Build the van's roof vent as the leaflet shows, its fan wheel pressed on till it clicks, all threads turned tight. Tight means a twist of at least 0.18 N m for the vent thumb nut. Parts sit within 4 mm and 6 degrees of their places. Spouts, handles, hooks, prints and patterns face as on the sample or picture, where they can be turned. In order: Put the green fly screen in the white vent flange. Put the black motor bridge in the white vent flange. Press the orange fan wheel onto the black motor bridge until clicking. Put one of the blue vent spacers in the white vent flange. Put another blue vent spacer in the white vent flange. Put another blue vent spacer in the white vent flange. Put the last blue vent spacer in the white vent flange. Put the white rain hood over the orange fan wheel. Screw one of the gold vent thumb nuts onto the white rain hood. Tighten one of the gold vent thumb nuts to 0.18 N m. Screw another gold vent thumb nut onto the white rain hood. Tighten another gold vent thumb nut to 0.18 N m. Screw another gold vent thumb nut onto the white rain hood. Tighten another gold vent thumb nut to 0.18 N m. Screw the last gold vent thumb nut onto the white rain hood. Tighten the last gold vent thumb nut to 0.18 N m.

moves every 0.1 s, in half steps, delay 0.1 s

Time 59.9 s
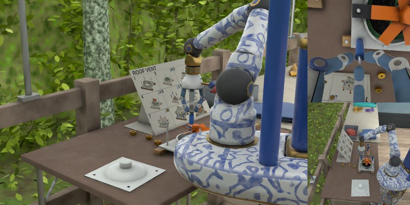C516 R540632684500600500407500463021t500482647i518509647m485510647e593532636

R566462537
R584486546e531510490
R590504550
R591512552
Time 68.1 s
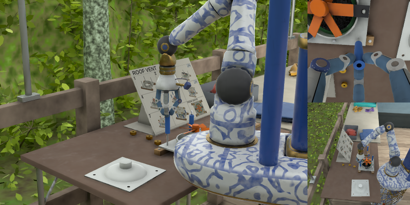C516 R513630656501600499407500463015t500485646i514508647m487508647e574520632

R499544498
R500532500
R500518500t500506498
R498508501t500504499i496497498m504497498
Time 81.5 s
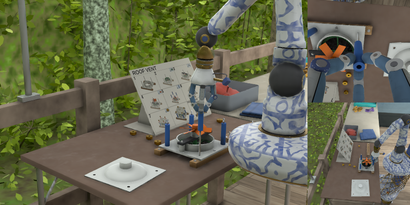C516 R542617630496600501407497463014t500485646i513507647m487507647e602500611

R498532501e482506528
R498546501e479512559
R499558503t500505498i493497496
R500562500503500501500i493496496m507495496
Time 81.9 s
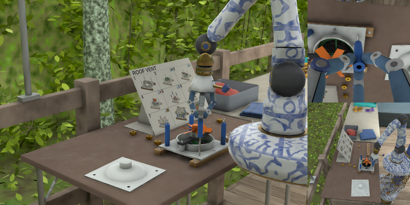C516 R542625630496600501407497463014t500485646i513507647m486508647e599502618

R499562498m508495496
R499554498
R500544500500500500500
R500530500
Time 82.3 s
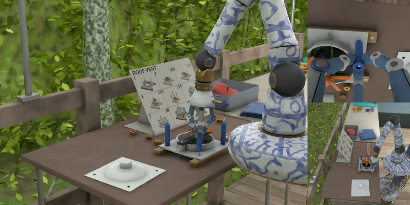C516 R542638630496600501407497463014t500485646i513507646m486507647e590507631

R500518500e486510518
R500508500i494498497m507496497e497506512
Rt500504498i495498498m506497497
hold
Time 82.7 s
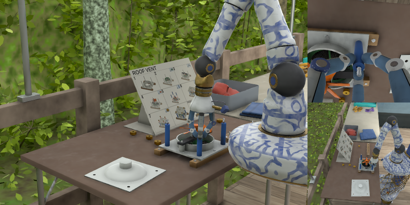C516 R542641630496600501407497463014t500485646i513507646m486507647e587509635

hold
Rt500503499i496498498m504497498
R500498500t500501500i499499500m501499500e505500506
R500496500t500499500i501500500m499500500e509502509
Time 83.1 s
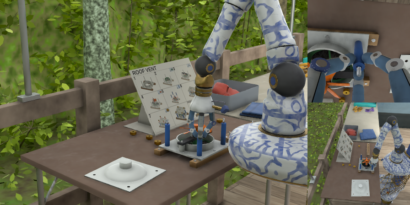C516 R542641630496600501407497463015t500485646i513507647m486507647e587509635

R501492502t500499500i501501500m499501500e512500507
R500474500t500498500i502501500m498501500
R497456499t500497500i502502500m498501500
R488446494t500494500i505503500m495503500
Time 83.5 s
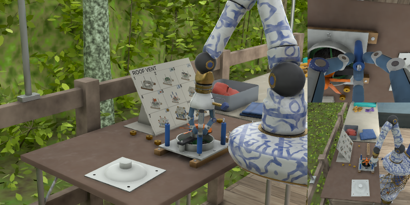C516 R542637630496600502407497463019t500483647i515508647m484508647e590509635

R472446489t500490500i509506500m491505500
R444458480t500485500i513508500m488508500
R420472472499498498500t500486500i513508500m488508500
R404494466
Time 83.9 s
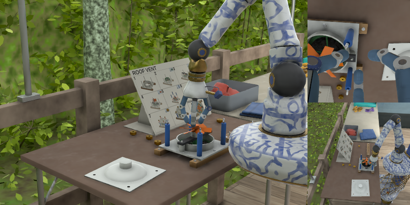C516 R533627627496600502407497463042t500470647i525514647m475514647e594506631

R399514464497500499500
R400526463497500499500
R401530465e404562530
R401532465500498500500e407578538
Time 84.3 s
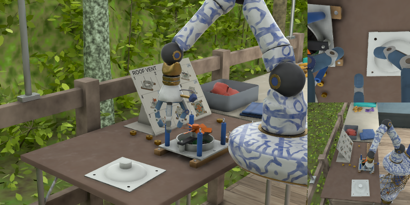C516 R511630619498600500407499462057t500464647i532518647m469518647e575516639

R402534467e411590536
R401534465500500500500e413594522
R403534464e419588501
R409536468499498503500e425584491
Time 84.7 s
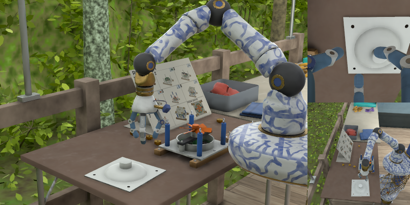C516 R490637612500600500408500462057t500464647i532518647m469518647e555534646

R420540472499498503500e437580488
R449540482
R476538492501500502500
R493522499
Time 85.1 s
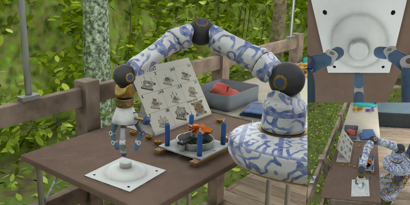C516 R476646607501600499408500461057t500464647i532518647m469518647e541551643

R498506501
hold
hold
R501512502
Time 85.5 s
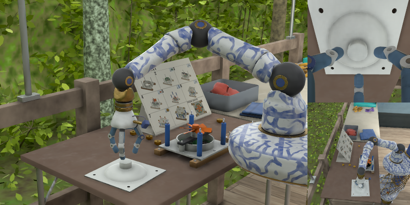C516 R475648607500600500408500461057t500464647i532518647m469518647e540553643

R501524502
R503534501
R504536503
R501530502
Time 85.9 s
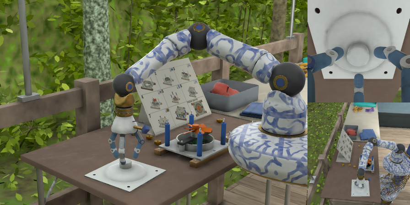C516 R475654607500600500408500461057t500464647i532518647m469518647e539555643

R500520500
R500510500
hold
R500500500
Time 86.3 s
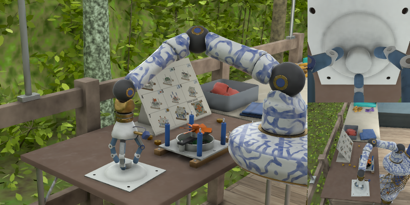C516 R475657607500600500408500461057t500464647i532518647m469518647e538558643

hold
Rt500503500i497498500m503498500
Rt500506500i495497500m505497500
hold
Rt500506500i495497500m505497500
Rt500505500i495497500m505497500
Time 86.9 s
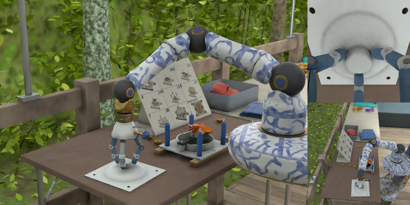C516 R475657607500600500408500461047t500469647i527516647m473516647e538558643

Rt500505500i495497500m505497500
Rt500501500i495497500m505497500
Ri499499499m506497499
Rt500514494i484491492m516491492
Rt500527487i470483481m530483481
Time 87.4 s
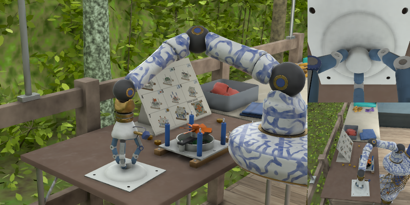C516 R475657607500600500408500461038t500472647i524513647m478513648e538558643

R502496499t500529486i467481479m532481478
R502478499t500525488i470483482m528483482
R503456501m528482482
R514434511i471482482
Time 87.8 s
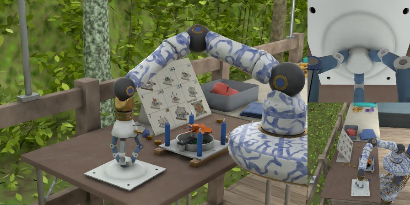C516 R476655607500600500408500461035t500474646i522513646m479513646e539557643

R526418523500502500500t500527487i468480479m531480478
R543416535t500530484i465478475m535479474
R554422543499502498500t500533481i462477470m537477469
R560428547499502498500i462477471m537477470
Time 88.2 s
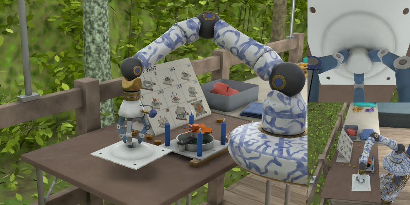C516 R483638613499600500408499462034t500475646i522513646m479513646e547546647

R561428549
R564428549499502498500
R566430550499504498500
R567438552
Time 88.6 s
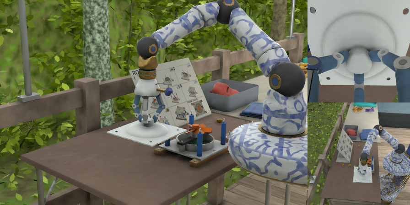C516 R496623623499600499407499464034t500475646i522513646m480513646e564534654

R571446555501502497500
R576462561501504497500
R580478566
R583490567499504498500
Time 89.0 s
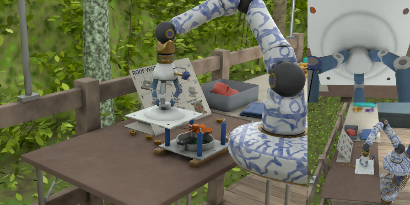C516 R512613635500600500406500466034t500475646i522513646m480513646e584525656

R585496566
R584502564500504500500
R578506562
R568514554501502497500
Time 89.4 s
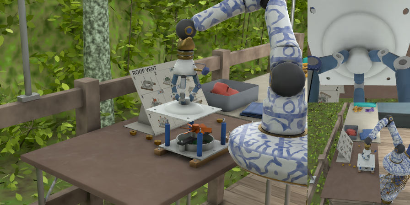C516 R530613649499600499405499468034t500475646i522513646m480513646e604522658

R554524543501502497500
R532532525
R513534509
R503522501
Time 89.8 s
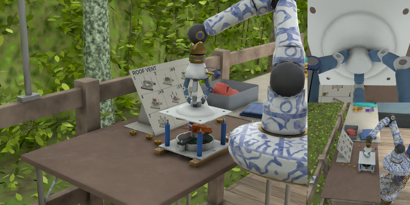C516 R540619657499600500405499469034t500475646i522513646m480513646e615523658

hold
hold
Ri463476471
R500500500
R500510500
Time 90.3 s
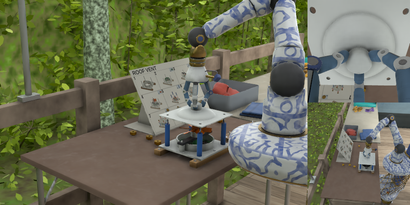C516 R540621657500600500405500469034t500475646i522513646m480513646e614524659

R500520500499498498500
R498526501
R498528501
R499522498
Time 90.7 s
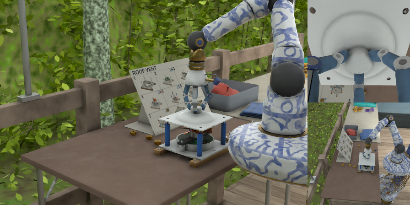C516 R540625657501600499405501468034t500475646i522513646m480513646e612526661

R502514499
R500506500
hold
R500500500
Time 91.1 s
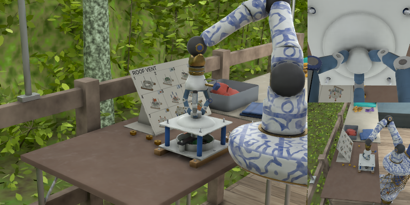C516 R540629657501600499405500468034t500475646i522513646m480513646e611527662

hold
R500502500t500525487i470480480m529480480
R500500500t500509496i489493495m511493495
Rt500499500i500500501m500500501
R500498500t500499500i501501500m499501500
R500492500t500499500i501501500m499501500
R500474500t500499499i501501499m499501499
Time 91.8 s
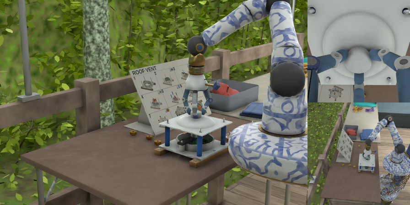C516 R540629657501600499405500468039t500472646i524514647m478514647e611527662

R496456502t500495499i504502499m494503499
R484446508500502500500t500493500i506504500m492504500e507492492
R467450514500504500500t500495501
R441470526502508499500i503502501
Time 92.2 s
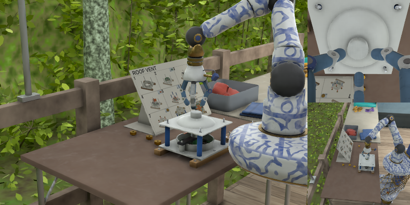C516 R538619658500600500405500469050t500466646i528516646m472517646e612525660

R420492536504512500500
R410520543504512500500
R411540545506512499500
R411550545506514499500
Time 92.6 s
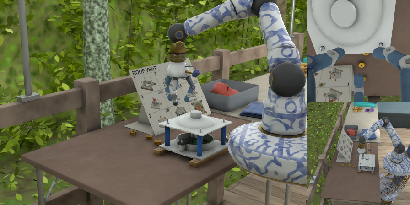C516 R521620667501600502403502477054t500465647i530518647m470518646e599529663

R413552546507514501500
R415552549507512501500
R419552552505512502500
R419554554505512502500
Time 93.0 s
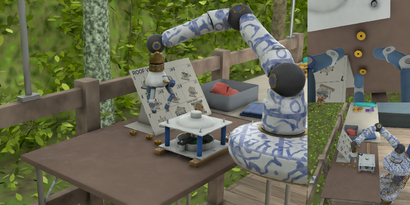C516 R502631677503600505401504487054t500465647i530518647m470518646e579541668

R422552559508512503500
R426552564508512503500
R433554569507512501500
R446556572507512501500
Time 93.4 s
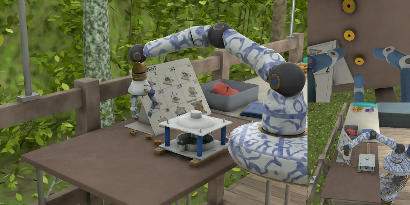C516 R486642691503600508400504496054t500465647i530518647m470518646e562557667

R458556569508510503500
R477550549505506502500
R491544527
R499526512
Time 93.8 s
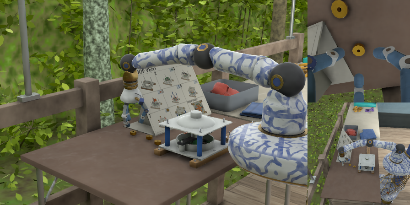C516 R479653703504599510400504503054t500465647i530518647m470518646e548576661

R500508504
R500500500503500501500
hold
R501500502
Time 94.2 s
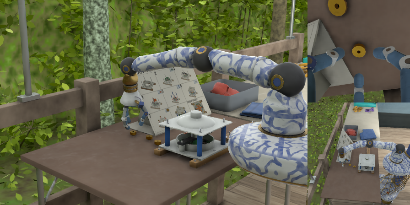C516 R479655703504599511400503503054t500465647i530518647m470518646e548578661

R501502502t500503500i497498500m502498500
R501512502t500505500i495497500m504497500
R501522502t500505500
R502532499t500504500i496498500m504498500e490510494
